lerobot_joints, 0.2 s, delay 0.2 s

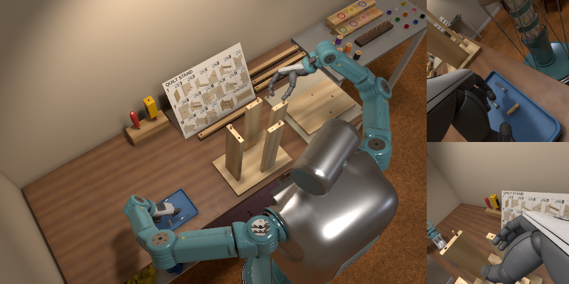R joints 78 52 -39 109 -75 79 -114, 434 -135 1253, -36 73 -58, 93 25 -27, 38, tips 15 20 124, 21 74 125, 4 73 125. L joints 83 65 -110 71 -47 66 68, 408 416 859, 0 5 -100, 17 98 5, 29, tips 16 -16 108, 16 -76 108, 6 -43 74. Torso joints 349. Base. Camera -164 540 2397, 43 -27 -86, -57 -82 -2
{"right_j1.pos": 78.3, "right_j2.pos": 52.1, "right_j3.pos": -39.2, "right_j4.pos": 108.8, "right_j5.pos": -74.9, "right_j6.pos": 78.8, "right_j7.pos": -113.9, "right_grip.pos": 40, "right_thumb_x.pos": 15.2, "right_thumb_y.pos": 20.0, "right_thumb_z.pos": 124.2, "right_index_x.pos": 20.8, "right_index_y.pos": 73.6, "right_index_z.pos": 125.0, "right_middle_x.pos": 4.3, "right_middle_y.pos": 73.0, "right_middle_z.pos": 125.3, "left_j1.pos": 82.6, "left_j2.pos": 64.8, "left_j3.pos": -110.2, "left_j4.pos": 71.2, "left_j5.pos": -47.0, "left_j6.pos": 66.3, "left_j7.pos": 67.9, "left_grip.pos": 30, "left_thumb_x.pos": 16.4, "left_thumb_y.pos": -16.0, "left_thumb_z.pos": 108.5, "left_index_x.pos": 16.2, "left_index_y.pos": -76.0, "left_index_z.pos": 108.0, "left_middle_x.pos": 6.1, "left_middle_y.pos": -43.5, "left_middle_z.pos": 74.0, "t1.pos": 348.8, "forward.pos": 0.0, "left.pos": 0.0, "turn_left.pos": 0.0}

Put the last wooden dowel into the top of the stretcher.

{"right_j1.pos": 78.3, "right_j2.pos": 52.1, "right_j3.pos": -39.2, "right_j4.pos": 108.9, "right_j5.pos": -74.9, "right_j6.pos": 78.8, "right_j7.pos": -113.9, "right_grip.pos": 40, "right_thumb_x.pos": 15.3, "right_thumb_y.pos": 19.4, "right_thumb_z.pos": 124.2, "right_index_x.pos": 20.9, "right_index_y.pos": 73.6, "right_index_z.pos": 125.0, "right_middle_x.pos": 4.3, "right_middle_y.pos": 73.0, "right_middle_z.pos": 125.3, "left_j1.pos": 80.1, "left_j2.pos": 65.0, "left_j3.pos": -109.3, "left_j4.pos": 70.4, "left_j5.pos": -43.6, "left_j6.pos": 65.3, "left_j7.pos": 66.5, "left_grip.pos": 10, "left_thumb_x.pos": 18.2, "left_thumb_y.pos": -29.8, "left_thumb_z.pos": 107.0, "left_index_x.pos": 17.7, "left_index_y.pos": -64.9, "left_index_z.pos": 107.8, "left_middle_x.pos": 5.8, "left_middle_y.pos": -43.5, "left_middle_z.pos": 73.4, "t1.pos": 348.8, "forward.pos": -0.1, "left.pos": 0.0, "turn_left.pos": 0.0}
